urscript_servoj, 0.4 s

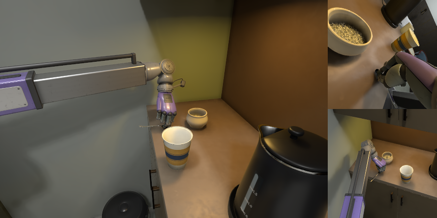R joints 9 89 319 -29 -105 98, 782 -206 20, -12 15 -98, -42 -90 -9, 0, tips 15 44 121, 23 54 121, 6 51 123, -8 30 72, -17 31 64. Torso joints 650. Camera 389 -696 422, 54 70 -46, 78 -62 -2
servoj([0.1649, 1.5599, 0.319, -0.5114, -1.8380, 1.7034])
rq_move(255)
set_thumb([0.015, 0.044, 0.121])
set_index([0.023, 0.054, 0.121])
set_middle([0.006, 0.051, 0.123])
set_ring([-0.008, 0.030, 0.072])
set_little([-0.017, 0.031, 0.064])
set_torso([0.650])

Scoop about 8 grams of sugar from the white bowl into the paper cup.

servoj([0.1890, 1.5997, 0.305, -0.4442, -1.8300, 1.6999])
rq_move(206)
set_thumb([0.015, 0.031, 0.121])
set_index([0.024, 0.063, 0.122])
set_middle([0.007, 0.064, 0.123])
set_ring([-0.008, 0.031, 0.077])
set_little([-0.018, 0.032, 0.070])
